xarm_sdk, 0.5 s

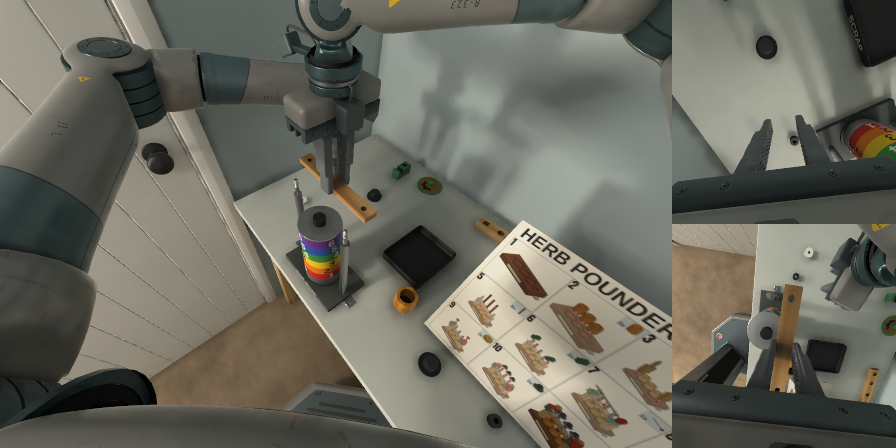R 480 62 292, 0 -1 -100, 72 -70 1, 25. L 655 90 115, 1 -1 -100, -89 -46 0, 39. Base. Head 8 52. Camera 131 11 625, 61 9 -79, 14 -99 0
right.set_servo_cartesian([480.1, 62.5, 292.4, 179.6, 0.0, 45.6])
right.set_gripper_position(167)
left.set_servo_cartesian([655.0, 90.0, 114.7, -179.9, -0.6, -62.4])
left.set_gripper_position(259)
base.move(0.0, 0.0, 0.0)
head.move(8.1, 52.0)

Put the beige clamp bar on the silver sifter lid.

right.set_servo_cartesian([455.2, 87.8, 286.1, 179.7, 0.1, 45.1])
right.set_gripper_position(128)
left.set_servo_cartesian([654.9, 90.2, 114.7, -179.9, -0.6, -62.4])
